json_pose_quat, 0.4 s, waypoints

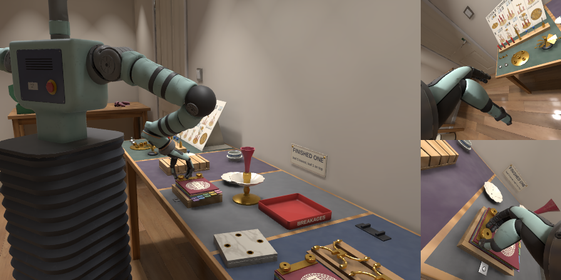R 207 -340 867, 0 -1 -100, 73 -69 0, 28, tips 13 18 104, 18 59 105, 3 58 105. L 378 413 1106, 0 0 -100, -100 0 0, 81, tips 13 10 103, 18 -89 104, 3 -90 105. Base. Camera -793 -1026 1289, 85 48 -23, 49 -87 0
{"right": {"position": [0.207, -0.340, 0.867], "rotation": [0.003, 0.918, 0.396, -0.001], "gripper": 0.028, "thumb": [0.013, 0.018, 0.104], "index": [0.018, 0.059, 0.105], "middle": [0.003, 0.058, 0.105]}, "left": {"position": [0.378, 0.413, 1.106], "rotation": [0.002, 0.707, -0.707, -0.001], "gripper": 0.081, "thumb": [0.013, 0.010, 0.103], "index": [0.018, -0.089, 0.104], "middle": [0.003, -0.090, 0.105]}, "base": [0.000, 0.000, 0.000]}

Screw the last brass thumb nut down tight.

{"right": {"position": [0.207, -0.339, 0.868], "rotation": [0.003, 0.666, 0.746, 0.001], "thumb": [0.013, 0.019, 0.104], "middle": [0.003, 0.059, 0.105]}, "left": {"position": [0.378, 0.413, 1.105]}}
